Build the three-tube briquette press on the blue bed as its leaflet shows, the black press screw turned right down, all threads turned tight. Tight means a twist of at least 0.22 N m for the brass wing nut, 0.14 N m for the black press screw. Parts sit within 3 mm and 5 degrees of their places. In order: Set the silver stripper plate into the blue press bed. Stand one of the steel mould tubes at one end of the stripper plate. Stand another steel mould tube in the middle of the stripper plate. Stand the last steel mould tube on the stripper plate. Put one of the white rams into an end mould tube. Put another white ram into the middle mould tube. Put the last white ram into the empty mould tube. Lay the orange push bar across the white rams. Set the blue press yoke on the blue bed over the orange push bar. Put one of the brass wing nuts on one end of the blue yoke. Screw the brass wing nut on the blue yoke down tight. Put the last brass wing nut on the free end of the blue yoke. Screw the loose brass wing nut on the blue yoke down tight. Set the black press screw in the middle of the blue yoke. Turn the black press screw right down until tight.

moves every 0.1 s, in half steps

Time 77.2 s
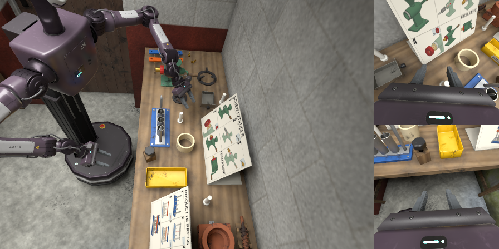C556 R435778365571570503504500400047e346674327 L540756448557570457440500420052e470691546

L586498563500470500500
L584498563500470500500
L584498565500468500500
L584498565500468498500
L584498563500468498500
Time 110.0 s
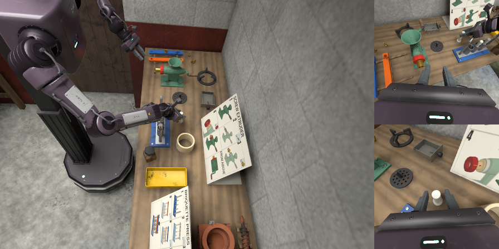C556 R527776443555571543561500421041e442691363 L465735511566571475465500406031e384635574

R498500498500500500460
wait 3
R498498498
hold
hold
R496476499
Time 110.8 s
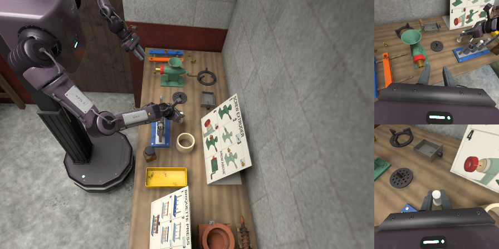C556 R527776443555571543562500421020e442692363 L465735511566571475465500406031e384635574

R490452499
R472438500
R447432499
R432430501
R422432502
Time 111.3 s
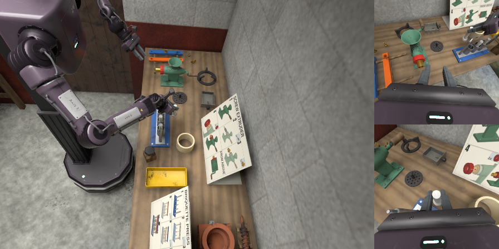C556 R517760444556571543561500421020e438688351 L465735511566571475465500406031e384635574

R422436502
R430442503
R442454501
R456466502
R470488500
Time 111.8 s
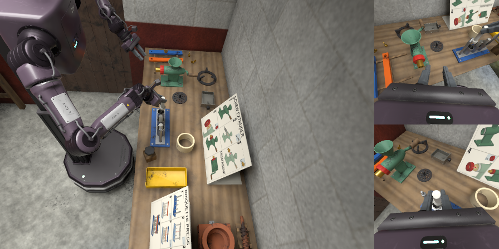C556 R498746445555571543561500421020e432684341 L465735511566571475465500406031e384635574

R482508498
R490516499
R496516499
R498510498
hold
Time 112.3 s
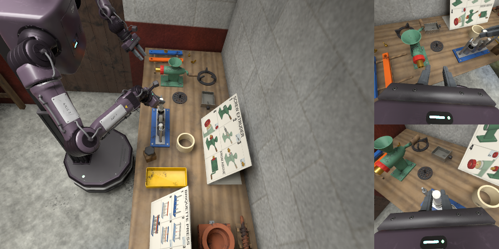C556 R497749444555571543561500421020e431685341 L465735511566571475465500406031e384635574

hold
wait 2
R498512498
R498526498500500498500
R498528500
R500526498
